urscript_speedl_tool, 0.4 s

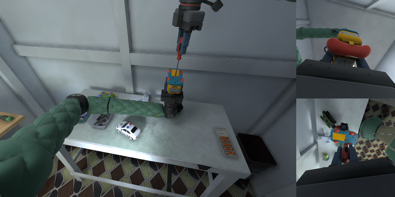R 125 145 467, -3 100 2, 25 3 -97, 22. L 122 294 488, 0 -100 -1, -99 0 16, 57. Base. Head 9 39. Camera 689, 0 64 77, 100 0 0

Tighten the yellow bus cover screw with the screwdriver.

speedl(in_tool([-0.002, 0.005, 0.001, 0.01, 0.01, 2.15]), a=5) # right
rq_move(255) # right
speedl(in_tool([0.000, -0.001, 0.000, 0.00, 0.00, 0.00]), a=5) # left
rq_move(145) # left
set_base([0.000, 0.000, 0.000])
set_head([0.00, 0.00])
